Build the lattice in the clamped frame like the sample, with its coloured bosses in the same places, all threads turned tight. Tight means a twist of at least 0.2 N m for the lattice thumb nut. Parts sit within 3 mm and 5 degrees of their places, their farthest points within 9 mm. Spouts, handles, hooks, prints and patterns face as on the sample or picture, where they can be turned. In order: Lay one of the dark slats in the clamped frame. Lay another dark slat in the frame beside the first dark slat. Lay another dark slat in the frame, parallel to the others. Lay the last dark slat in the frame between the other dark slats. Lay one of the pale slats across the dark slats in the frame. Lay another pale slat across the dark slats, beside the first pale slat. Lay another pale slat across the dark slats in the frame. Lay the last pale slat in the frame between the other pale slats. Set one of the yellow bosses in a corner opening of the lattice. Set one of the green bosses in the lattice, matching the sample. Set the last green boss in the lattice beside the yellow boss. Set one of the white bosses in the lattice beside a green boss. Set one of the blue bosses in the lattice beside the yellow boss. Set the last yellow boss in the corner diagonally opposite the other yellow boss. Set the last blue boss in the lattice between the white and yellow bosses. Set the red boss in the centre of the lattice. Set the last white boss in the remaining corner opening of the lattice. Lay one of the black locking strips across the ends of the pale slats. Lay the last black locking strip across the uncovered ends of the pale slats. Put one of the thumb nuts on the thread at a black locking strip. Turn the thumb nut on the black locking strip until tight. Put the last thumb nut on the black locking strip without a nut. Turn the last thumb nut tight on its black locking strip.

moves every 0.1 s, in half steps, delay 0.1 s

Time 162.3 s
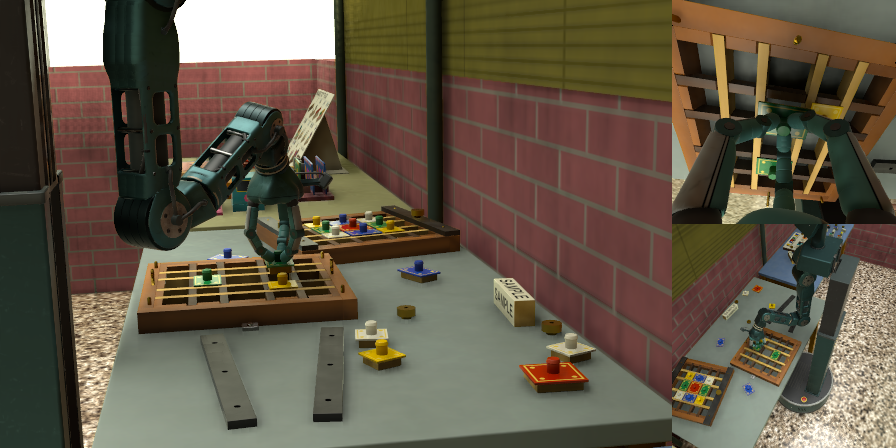C511 R474592660501600501478501403013t500485651i512507651m487508651e433563595

R500510500503500499500
R500510500503500499500
R500510500
R500510500
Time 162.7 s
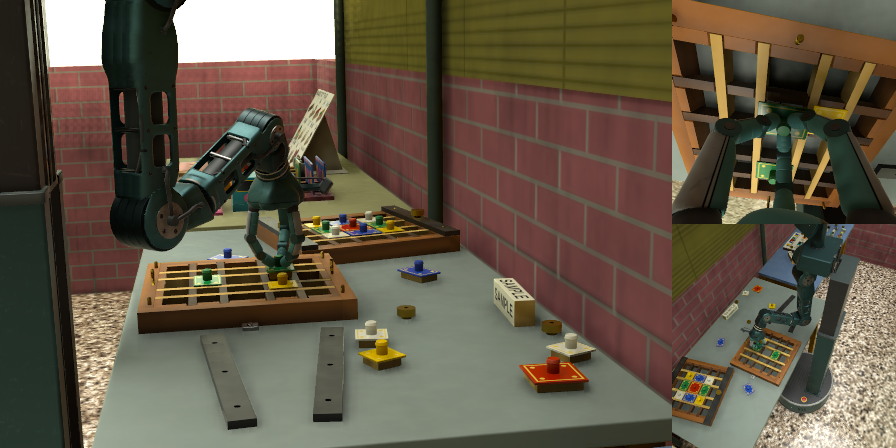C511 R474595660502600502477502403013t500485651i512507651m487508651e432562593

R500510500
R500512500
R500512500
R500510500
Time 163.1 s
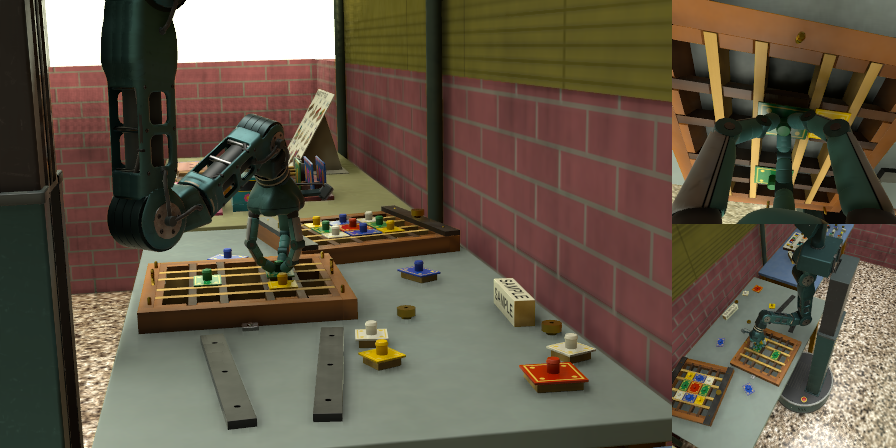C511 R474597660501600502477502403013t500485651i512507651m487508651e431562593

R500508500
R500506500
R500504500
hold
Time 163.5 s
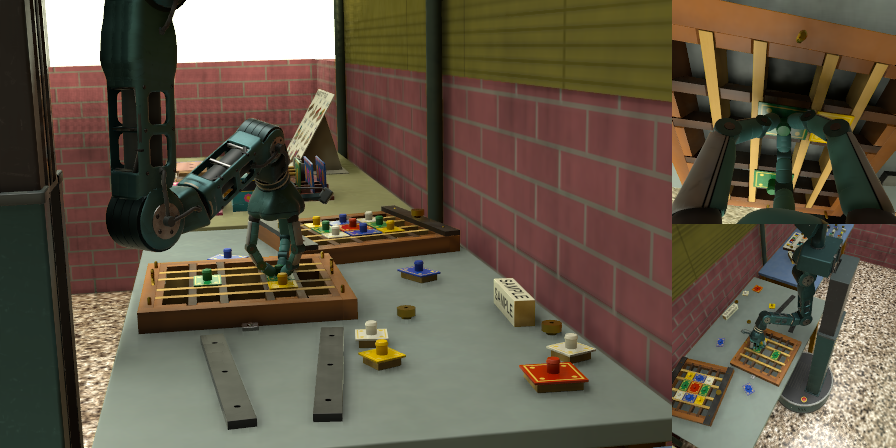C511 R474598660502600502477503403014t500485652i513507651m486508651e431562592

hold
Rt500503499i495498498m505497498
Rt500501500i499500500m501500500
Rt500499500i501500500m499500500
Rt500498500i501501500m498501500
Rt500498500i502501500m498501500
Rt500498500i502501500m498501500
Rt500498500i503501500m498501500
Rt500497500m498501500
Rm497501501
Ri502501501
R500494500
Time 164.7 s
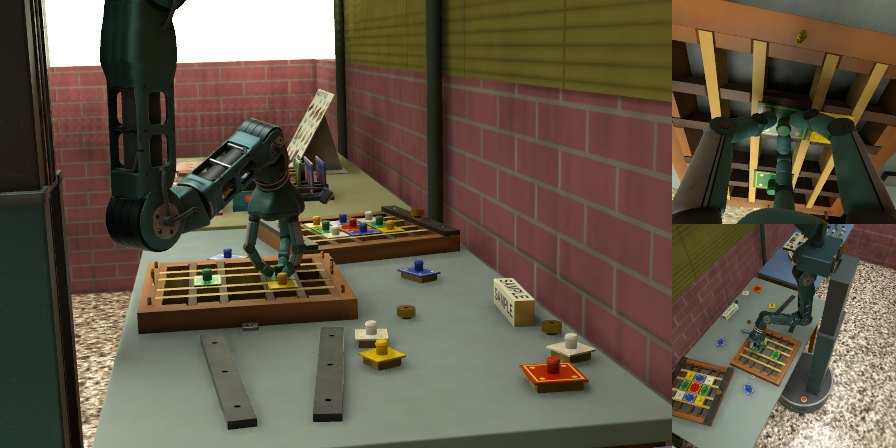C511 R474598660502600502477503403020t500481651i515509651m484509650e431562592

R500480500
R505466496502502501500i501501500
R513458487502504501500t500499501i502501501
R529464474500510500500t500498501m499501501
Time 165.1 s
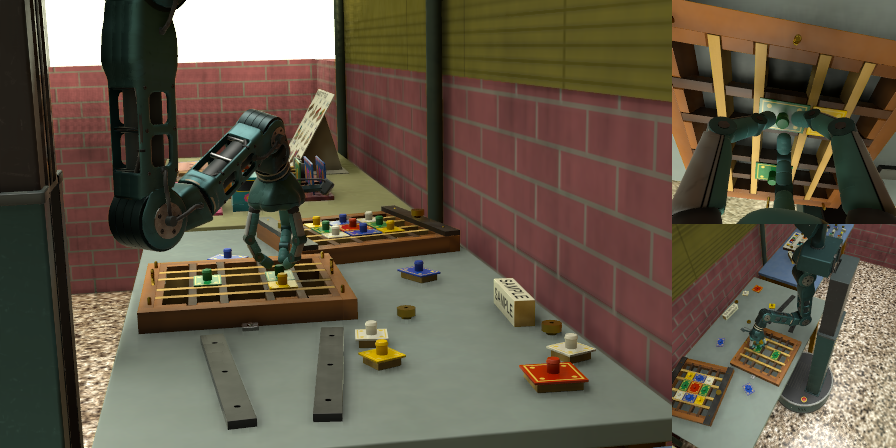C511 R476592659501600503476503403023t500480651i517510651m482510651e432562594

R548478457498516499500i502501501
R563490446500520500500
R574496436500522500500
R578502429497524501500
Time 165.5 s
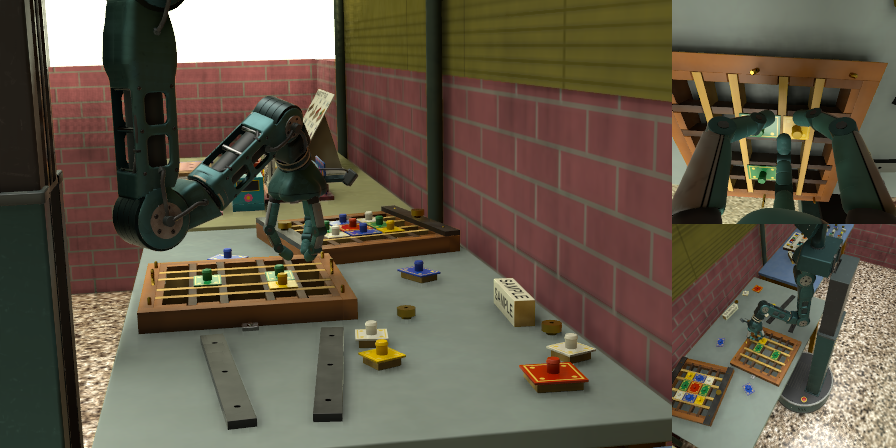C511 R489589647501600503462503407026t500478652i518511652m481511652e433563596

R576504428497526501500
R576506428497526501500
R578504429498526499500
R581504429498526499500
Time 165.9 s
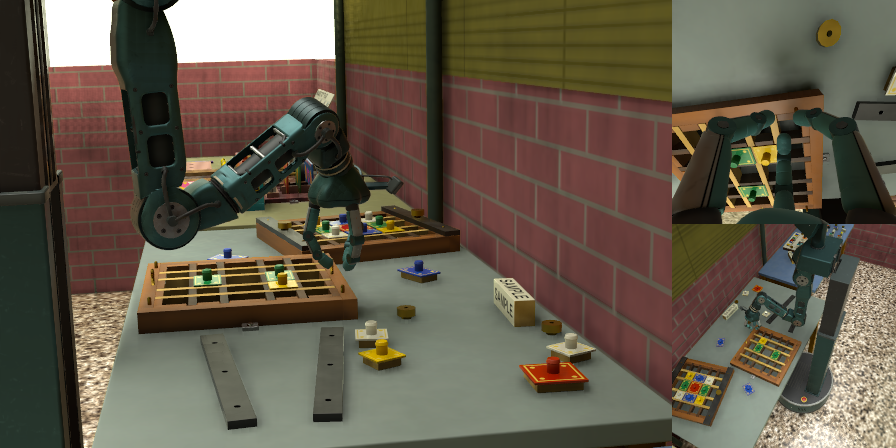C511 R506590632501600502445502417026t500478652i519511652m481511652e439563599

R578506429498526499500
R578506429498526499500
R579504428498526499500
R579504428498526499500
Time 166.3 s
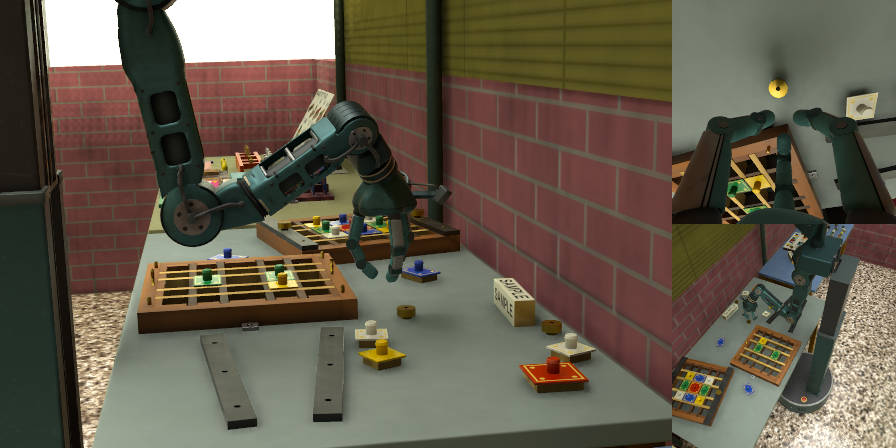C511 R523591616501600502430502429026t500478652i519511652m481511652e450561598

R578504429498526499500
R578504429498526499500
R578504429497526501500
R578502429497526501500
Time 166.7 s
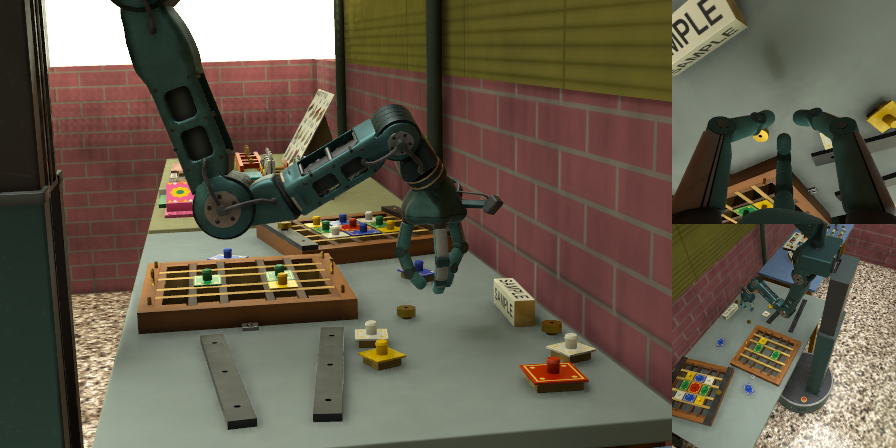C511 R541592600501600501417501444026t500478652i519511652m481511652e464558595

R578502429500524500500
R576502428500524500500
R576502428498526499500
R577504431499528497500
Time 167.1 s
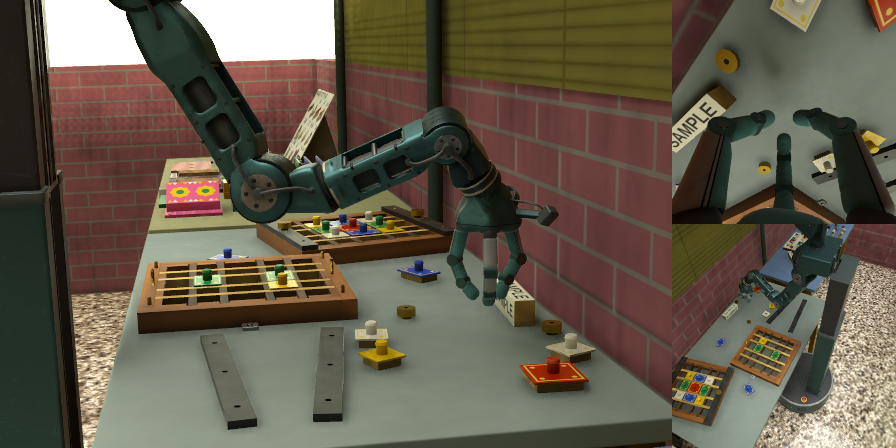C511 R558593584500600501408500461026t500478652i519511652m481511652e479550589

R579504432499526497500
R572504435498524499500
R564506444498520499500
R549510456498516499500
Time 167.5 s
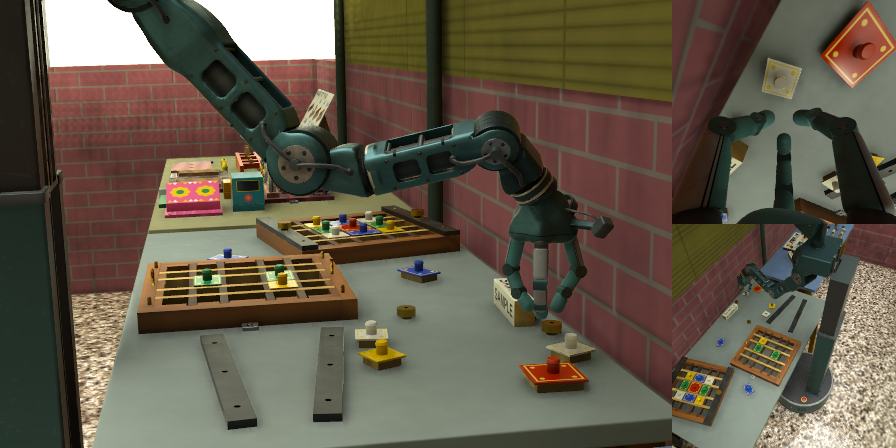C511 R573594570500600501402500479026t500478652i519511652m481511652e492539583

R533510472498512499500
R517508485
R506504494498502499500
hold
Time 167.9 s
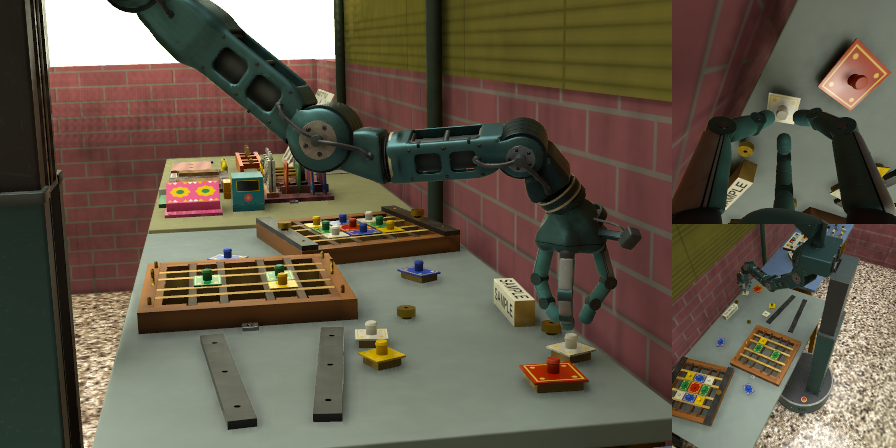C511 R578596566500600500401500484026t500478652i519511652m481511652e497534581

hold
hold
R502506504500502500500
R504510505
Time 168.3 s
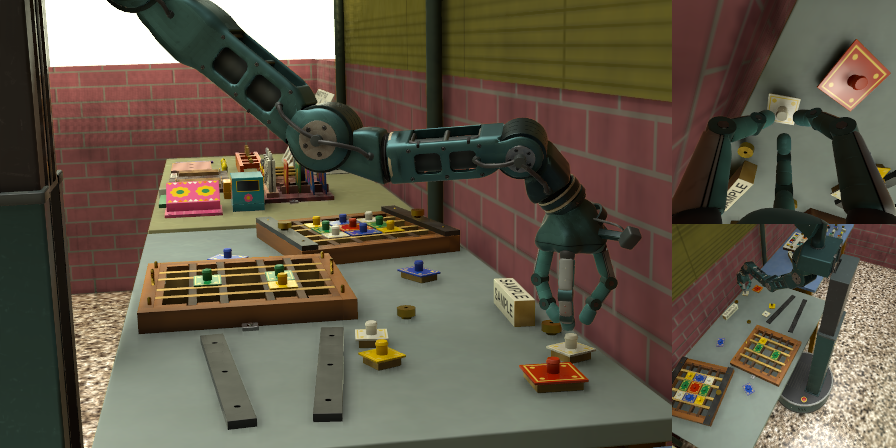C511 R578596566500600500401500485026t500478652i519511652m481511652e497534581

R502512504500502500500
R500514500i499500500
R500520500
R500522500t500502500i498499500m502499500
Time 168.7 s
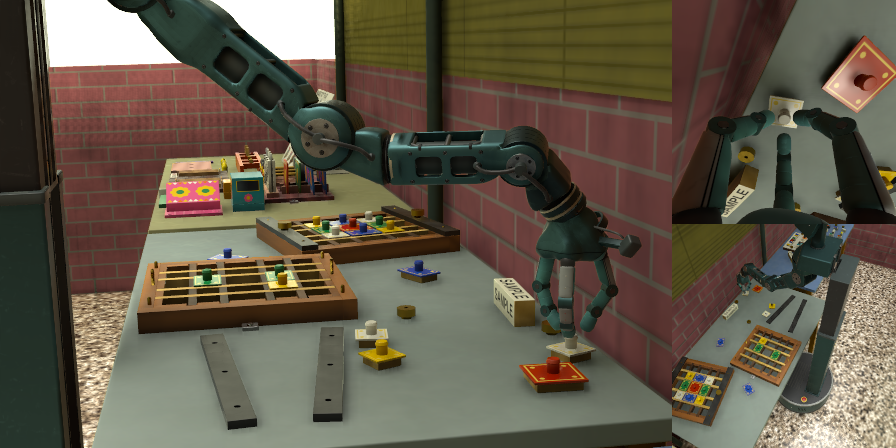C511 R579599567500600500401500486026t500478652i518511652m481511652e498533581

R500518500t500502499i497498499m503498499
R500512500t500506498i493496497m507496497
R500508500t500504500i497498500m503498500
R500506500t500501500i499499500m501499500
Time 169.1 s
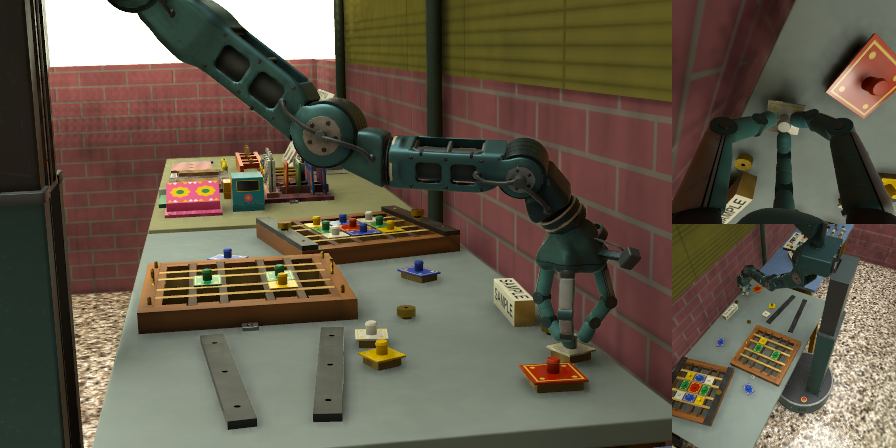C511 R579603567500600500401500486016t500483651i514508651m486508651e499532581

Rt500502499i496498498m504498498
R500502500t500506497i491495495m509495495
Ri491495495m509495495
Rt500507497i491495496m509495496
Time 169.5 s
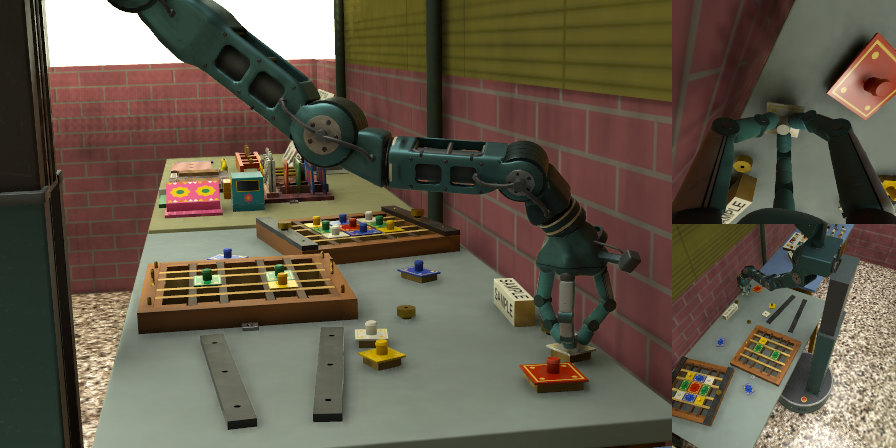C511 R579603567500600500401500486014t500484651i512507650m487507650e499532581

R500500500
hold
R500498500
R500486500
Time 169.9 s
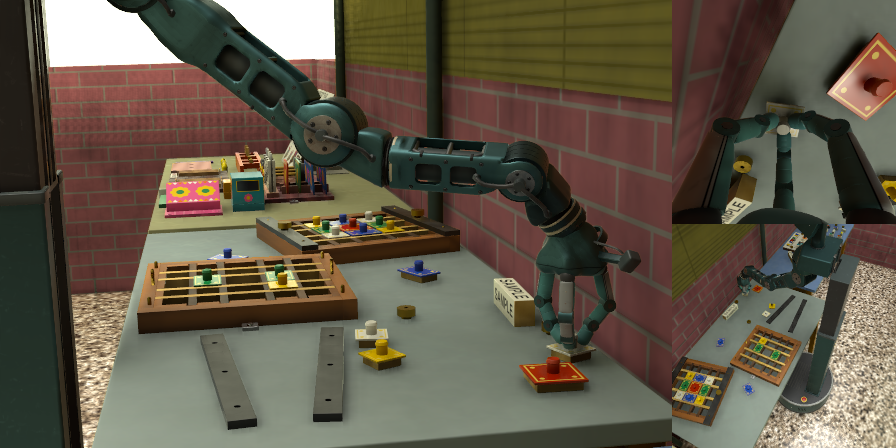C511 R579603567500600500401500486013t500484651i512507651m487507651e499532581

R500472500
R499454502
R494444506500498500500
R481448518500494500500
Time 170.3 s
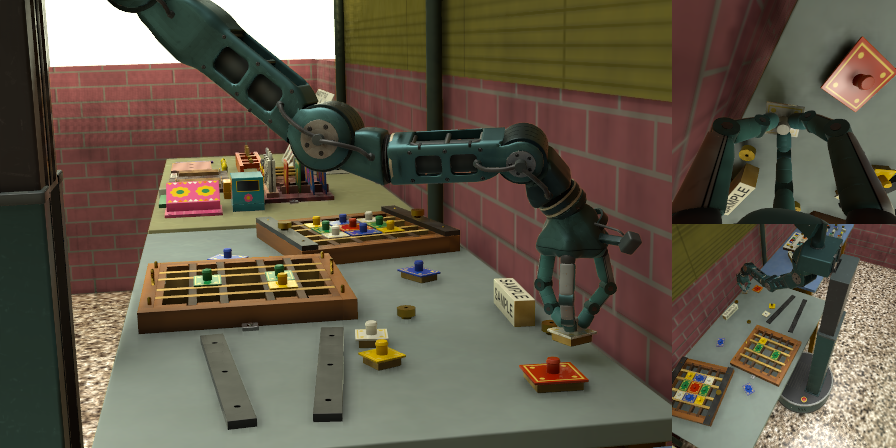C511 R578594567500600500401500485013t500484651i512507651m487507651e497534581

R467458536502490501500
R450474553502484501500
R437484566500478500500
R428492572499476502500
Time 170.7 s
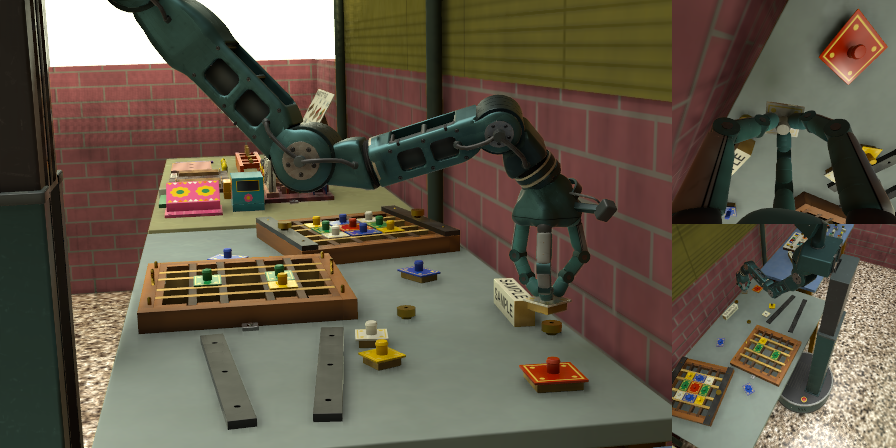C511 R568587578501600500403501474013t500484651i512507651m487507651e487544586

R425498577501476503500
R426500578502476501500
R427500577501476498500
R429498575502476501500
